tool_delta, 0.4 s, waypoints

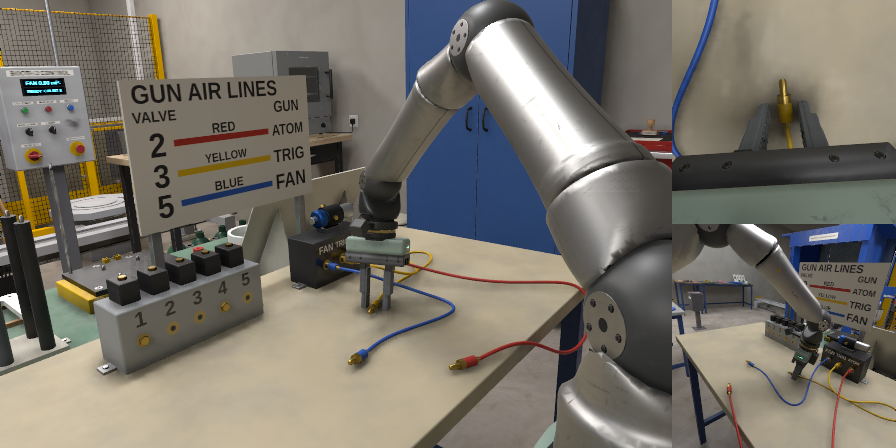R 57 396 884, -8 98 -20, -92 1 38, 30. Camera 411, -1 26 96, 100 4 0

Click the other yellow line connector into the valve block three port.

R500500500500500500470
